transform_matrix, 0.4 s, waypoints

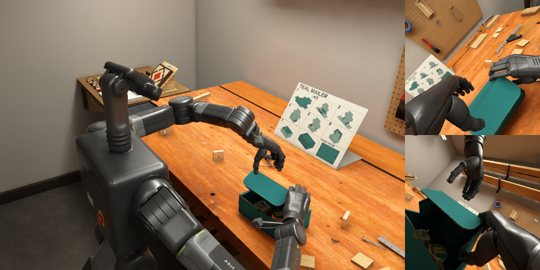R 513 -173 134, 59 48 -64, 50 41 76, 63, tips 14 8 124, 21 88 125, 4 85 126, -13 82 121, -28 83 109. L 485 -69 226, 0 0 -100, -96 26 0, 70, tips 15 -4 125, 21 -89 125, 4 -90 125, -12 -90 122, -27 -89 109. Base. Camera -292 -878 934, 47 75 -46, 85 -53 0
right matrix: -0.633 0.500 0.591 0.513 0.774 0.407 0.485 -0.173 0.002 0.764 -0.645 0.134; gripper: 0.063; thumb: 0.014 0.008 0.124; index: 0.021 0.088 0.125; middle: 0.004 0.085 0.126; ring: -0.013 0.082 0.121; little: -0.028 0.083 0.109
left matrix: -0.263 -0.965 0.000 0.485 -0.965 0.263 0.005 -0.069 -0.005 0.001 -1.000 0.226; gripper: 0.070; thumb: 0.015 -0.004 0.125; index: 0.021 -0.089 0.125; middle: 0.004 -0.090 0.125; ring: -0.012 -0.090 0.122; little: -0.027 -0.089 0.109
base: 0.000 0.000 0.000

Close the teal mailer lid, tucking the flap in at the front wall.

right matrix: -0.633 0.500 0.591 0.513 0.774 0.407 0.485 -0.173 0.002 0.764 -0.645 0.133; thumb: 0.015 0.009 0.124; index: 0.021 0.087 0.125; middle: 0.004 0.086 0.126; little: -0.028 0.084 0.109
left matrix: -0.263 -0.964 -0.032 0.483 -0.965 0.263 0.010 -0.069 -0.002 0.033 -0.999 0.198; gripper: 0.050; thumb: 0.015 -0.015 0.125; index: 0.021 -0.079 0.125; middle: 0.004 -0.081 0.125; ring: -0.012 -0.081 0.122; little: -0.028 -0.081 0.109
